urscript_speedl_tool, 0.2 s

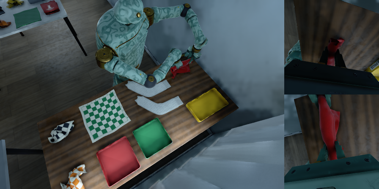R 297 901 683, 32 93 19, 50 0 -87, 24. L 412 904 746, -12 99 -8, 51 -1 -86, 20. Base. Camera 1005, 0 91 42, 100 0 0

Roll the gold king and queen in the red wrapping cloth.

speedl(in_tool([-0.032, -0.092, 0.081, 0.00, 0.00, 0.00]), a=5) # right
rq_move(217) # right
speedl(in_tool([0.018, -0.091, 0.085, 0.00, 0.00, 0.00]), a=5) # left
rq_move(227) # left
set_base([0.000, 0.000, 0.00])
